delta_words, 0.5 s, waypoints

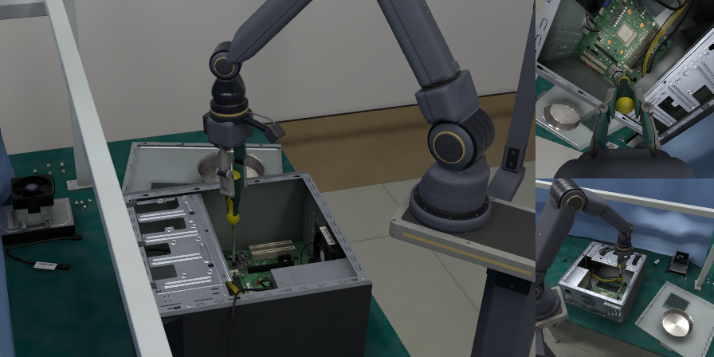R -36 850 1308, 6 100 -7, -54 -3 -84, 25. Camera 1068, 1 54 84, 100 -3 0

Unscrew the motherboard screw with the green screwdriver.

R left 2 down 15 away 1 tipaway 0 close 25
